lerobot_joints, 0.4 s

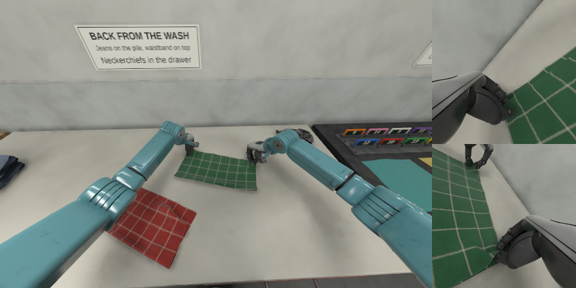R joints 58 29 -55 74 50 -55 7, 618 -171 842, 0 0 -100, 89 46 0, 5, tips 15 37 124, 21 57 125, 4 57 125. L joints 59 5 -33 51 19 -62 17, 675 129 842, -4 1 -100, -99 13 4, 5, tips 15 -37 124, 21 -57 125, 4 -57 125. Torso joints 307. Base. Head 0 42. Camera 152 0 1369, 74 0 -67, 0 -100 0
{"right_j1.pos": 57.7, "right_j2.pos": 29.2, "right_j3.pos": -54.6, "right_j4.pos": 74.3, "right_j5.pos": 49.6, "right_j6.pos": -55.4, "right_j7.pos": 7.4, "right_grip.pos": 5, "right_thumb_x.pos": 15.5, "right_thumb_y.pos": 37.1, "right_thumb_z.pos": 124.0, "right_index_x.pos": 21.1, "right_index_y.pos": 56.8, "right_index_z.pos": 125.3, "right_middle_x.pos": 4.2, "right_middle_y.pos": 56.9, "right_middle_z.pos": 125.0, "left_j1.pos": 58.9, "left_j2.pos": 4.7, "left_j3.pos": -33.5, "left_j4.pos": 51.4, "left_j5.pos": 18.7, "left_j6.pos": -62.4, "left_j7.pos": 16.8, "left_grip.pos": 6, "left_thumb_x.pos": 15.3, "left_thumb_y.pos": -36.9, "left_thumb_z.pos": 124.3, "left_index_x.pos": 21.1, "left_index_y.pos": -57.0, "left_index_z.pos": 125.1, "left_middle_x.pos": 4.2, "left_middle_y.pos": -57.4, "left_middle_z.pos": 125.1, "t1.pos": 307.1, "forward.pos": 0.0, "left.pos": 0.0, "turn_left.pos": 0.0, "pan.pos": 0.0, "tilt.pos": 42.1}

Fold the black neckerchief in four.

{"right_j1.pos": 58.0, "right_j2.pos": 29.7, "right_j3.pos": -54.3, "right_j4.pos": 74.0, "right_j5.pos": 50.5, "right_j6.pos": -55.5, "right_j7.pos": 6.5, "right_grip.pos": 21, "right_thumb_x.pos": 15.0, "right_thumb_y.pos": 28.3, "right_thumb_z.pos": 124.7, "right_index_x.pos": 21.3, "right_index_y.pos": 64.2, "right_index_z.pos": 125.2, "right_middle_x.pos": 3.7, "right_middle_y.pos": 65.6, "right_middle_z.pos": 125.0, "left_j1.pos": 56.6, "left_j2.pos": 5.9, "left_j3.pos": -33.4, "left_j4.pos": 55.4, "left_j5.pos": 17.2, "left_j6.pos": -60.2, "left_j7.pos": 18.2, "left_grip.pos": 22, "left_thumb_x.pos": 15.2, "left_thumb_y.pos": -28.4, "left_thumb_z.pos": 124.3, "left_index_x.pos": 21.1, "left_index_y.pos": -66.0, "left_index_z.pos": 124.8, "left_middle_x.pos": 4.1, "left_middle_y.pos": -66.0, "left_middle_z.pos": 124.9, "t1.pos": 307.1, "forward.pos": 0.0, "left.pos": -0.2, "turn_left.pos": 0.0, "pan.pos": 0.0, "tilt.pos": 42.3}
